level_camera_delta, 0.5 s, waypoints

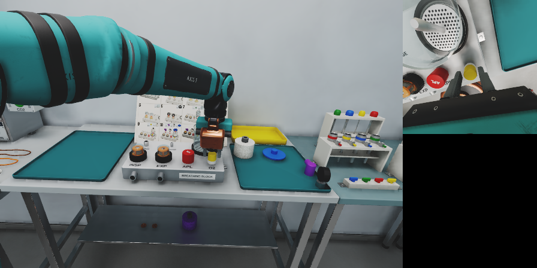R 52 343 605, 0 100 0, 99 0 -12, 38. Camera 436, 2 41 91, 100 -4 0

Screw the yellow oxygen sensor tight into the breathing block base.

R501499500500360500500
